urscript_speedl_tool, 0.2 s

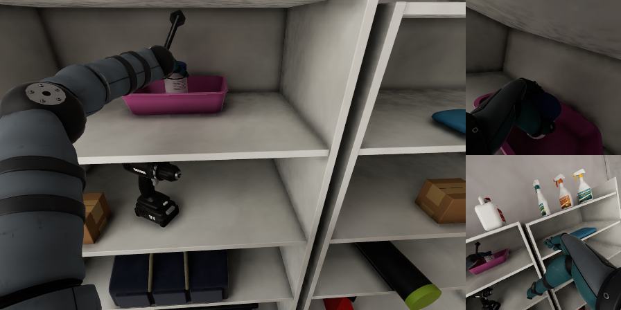R 270 66 81, -57 38 73, 62 -38 69, 96, tips 15 -12 123, 21 106 124, 4 106 125, -13 107 122, -28 104 102. L -174 125 717, 31 47 83, 85 25 -46, 62, tips 15 -9 124, 21 -86 125, 4 -85 125, -12 -81 122, -27 -81 109. Camera 244, 0 51 86, 100 0 0

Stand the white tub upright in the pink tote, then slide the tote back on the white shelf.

speedl(in_tool([0.000, 0.000, 0.000, 0.00, 0.00, 0.00]), a=5) # right
rq_move(0) # right
set_thumb([0.000, 0.000, 0.000]) # right
set_index([0.000, 0.000, 0.000]) # right
set_middle([0.000, 0.000, 0.000]) # right
set_ring([0.000, 0.000, 0.000]) # right
set_little([0.000, 0.000, 0.000]) # right
speedl(in_tool([-0.061, -0.004, 0.058, -0.21, -0.26, -0.23]), a=5) # left
rq_move(131) # left
set_thumb([-0.003, 0.035, 0.015]) # left
set_index([0.002, -0.025, 0.005]) # left
set_middle([0.005, -0.010, 0.005]) # left
set_ring([0.000, 0.000, 0.000]) # left
set_little([0.000, 0.000, 0.000]) # left
